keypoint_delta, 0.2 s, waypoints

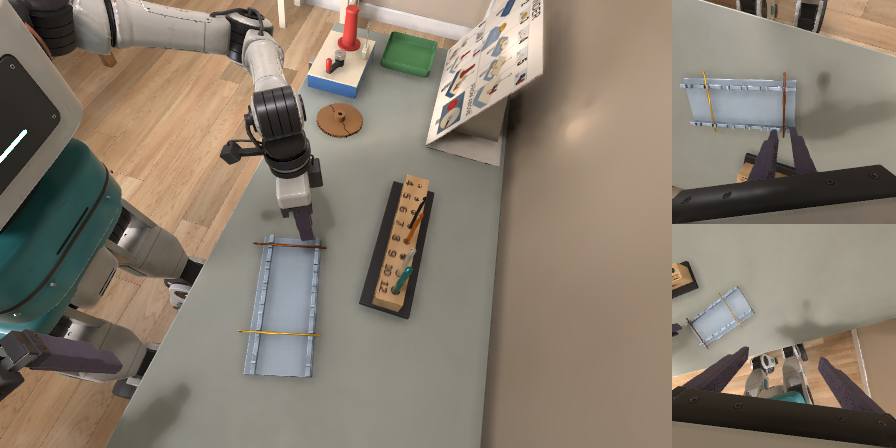R -266 424 5, 6 99 8, -67 10 -73, 128. L -19 590 323, 14 98 -12, -12 14 98, 22. Base. Camera 678, 6 87 49, 100 -7 0

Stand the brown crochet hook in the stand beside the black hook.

R500500500 L478508486518496519509504517 B500500500
